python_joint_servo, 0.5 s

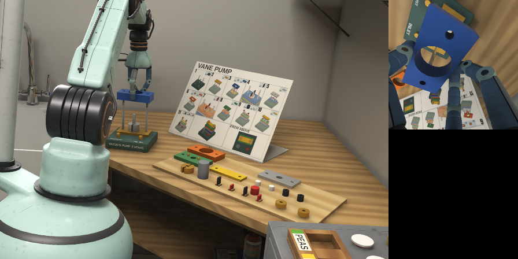R joints -35 38 65 -6 70 8, 497 346 177, 0 -1 -100, 87 48 0, 33, tips 0 -63 146, 2 5 145, -4 5 146. Torso joints 275. Base. Camera -626 -762 558, 76 57 -31, 62 -78 7
arm.servo_j([-0.615, 0.661, 1.143, -0.097, 1.228, 0.138])
arm.gripper.move(0.033)
arm.move_thumb(0.000, -0.063, 0.146)
arm.move_index(0.002, 0.005, 0.145)
arm.move_middle(-0.004, 0.005, 0.146)
torso.move(0.275)
base.move(0.000, 0.000, 0.000)

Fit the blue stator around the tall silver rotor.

arm.servo_j([-0.617, 0.667, 1.157, -0.107, 1.213, 0.145])
arm.gripper.move(0.043)
arm.move_thumb(0.000, -0.026, 0.142)
arm.move_index(-0.027, -0.016, 0.114)
arm.move_middle(0.028, -0.016, 0.113)
